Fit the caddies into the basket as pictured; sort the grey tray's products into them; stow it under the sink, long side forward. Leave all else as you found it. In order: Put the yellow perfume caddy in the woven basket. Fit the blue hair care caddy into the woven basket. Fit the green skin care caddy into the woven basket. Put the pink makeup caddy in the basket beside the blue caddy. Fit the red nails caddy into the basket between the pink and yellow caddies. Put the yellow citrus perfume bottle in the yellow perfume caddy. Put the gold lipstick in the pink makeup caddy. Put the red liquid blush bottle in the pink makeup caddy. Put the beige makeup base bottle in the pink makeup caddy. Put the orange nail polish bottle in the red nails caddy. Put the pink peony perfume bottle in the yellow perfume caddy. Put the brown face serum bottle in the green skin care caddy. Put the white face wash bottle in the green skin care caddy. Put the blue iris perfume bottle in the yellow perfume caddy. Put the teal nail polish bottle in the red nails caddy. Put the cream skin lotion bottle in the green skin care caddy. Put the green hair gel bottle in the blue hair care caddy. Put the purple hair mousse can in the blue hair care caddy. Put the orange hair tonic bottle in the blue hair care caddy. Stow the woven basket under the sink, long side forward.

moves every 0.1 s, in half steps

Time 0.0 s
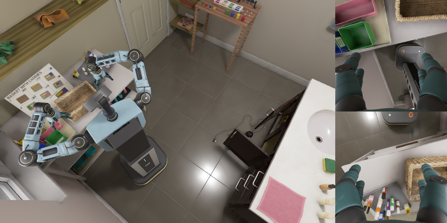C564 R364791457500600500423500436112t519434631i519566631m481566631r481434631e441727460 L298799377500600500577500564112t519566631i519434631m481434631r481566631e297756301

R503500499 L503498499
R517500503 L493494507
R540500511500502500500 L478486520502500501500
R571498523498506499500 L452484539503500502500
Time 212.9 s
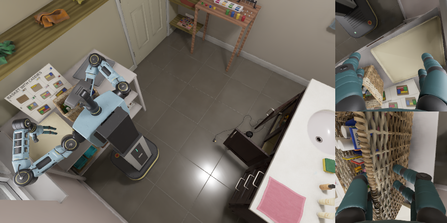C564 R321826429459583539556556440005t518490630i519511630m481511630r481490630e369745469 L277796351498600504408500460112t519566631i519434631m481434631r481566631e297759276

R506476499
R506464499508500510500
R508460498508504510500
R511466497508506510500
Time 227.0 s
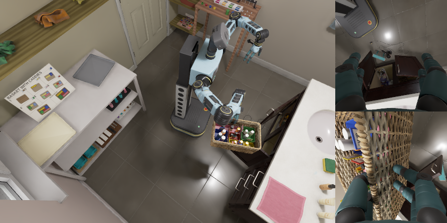C564 R612818385489579440518561577005t518490630i519511630m481512630r481491630e572744361 L668796521503600496581500558112t519566631i519434631m481434631r481566631e630759588

B531569482
B530568482
B530567482
B530567482
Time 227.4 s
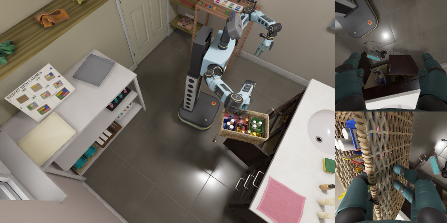C564 R631818404486579441522561576005t518490630i519511630m481512630r481491630e590744382 L695796536502600496585500553112t519566631i519434631m481434631r481566631e660759605

R498490503487500499500 B529566483
B528564483
B528562484
R496488502 B527561484
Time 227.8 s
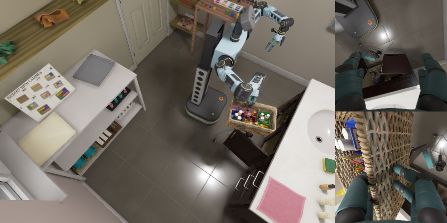C564 R650818420483579441526561575005t518490630i519511630m481512630r481491630e608744401 L720796549502600496587500549112t519566631i519434631m481434631r481566631e689759620

B526559485
B525556486
B524553486
B522550487
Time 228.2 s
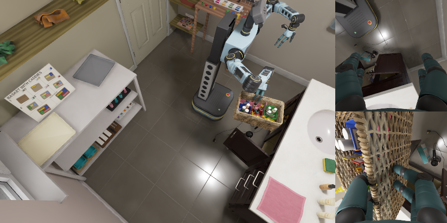C564 R667818433480579442529561574005t518490630i519511630m481512630r481491630e624744416 L743796559502600496589500545112t519566631i519434631m481434631r481566631e715759632

B520547488
B519544489
B518540489
B516536490
